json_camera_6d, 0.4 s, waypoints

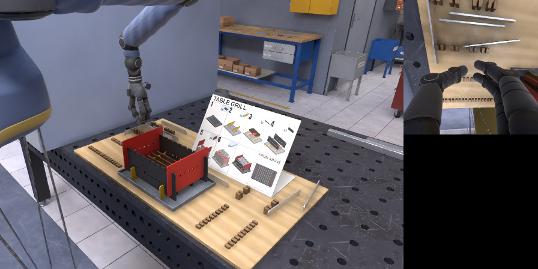R -294 -75 1497, 4 92 38, 74 23 -63, 12, tips 0 -18 177, 15 16 178, -15 16 178. Base. Camera 725, 2 -90 -44
{"arm": {"position": [-0.294, -0.075, 1.497], "rotation": [0.672, -0.305, 0.675, 0.740, 0.232, -0.632], "gripper": 0.012, "thumb": [0.000, -0.018, 0.177], "index": [0.015, 0.016, 0.178], "middle": [-0.015, 0.016, 0.178]}, "base": [0.000, 0.000, 0.000]}

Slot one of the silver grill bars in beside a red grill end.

{"arm": {"position": [-0.325, -0.079, 1.637], "rotation": [0.673, -0.307, 0.673, 0.740, 0.256, -0.622], "gripper": 0.012, "thumb": [0.000, -0.019, 0.176], "index": [0.015, 0.016, 0.178], "middle": [-0.015, 0.017, 0.178]}, "base": [0.000, 0.000, 0.000]}
